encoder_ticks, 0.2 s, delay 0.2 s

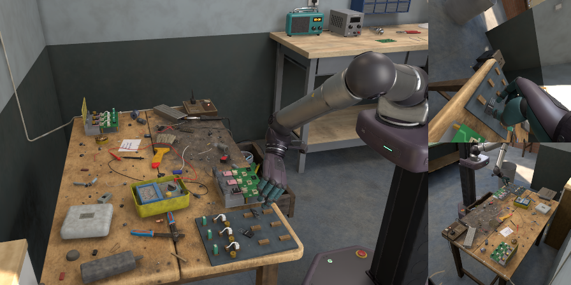R joints -34 72 -55 116 -61 -84 -8, 499 28 57, 49 -4 -87, 1 100 -5, 6, tips 15 32 124, 15 62 125, 6 44 74, -10 40 66, -21 39 60. Torso joints 692. Base. Camera 860 867 714, -22 -86 -46, -97 25 -1
1659,2862,1419,3364,1352,1093,1959,6,15,32,124,15,62,125,6,44,74,-10,40,66,-21,39,60,692,0,0,2048

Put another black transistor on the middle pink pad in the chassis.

1706,2901,1432,3265,1277,1078,2034,6,15,32,124,15,62,125,6,44,74,-10,40,66,-21,39,60,692,0,0,2048
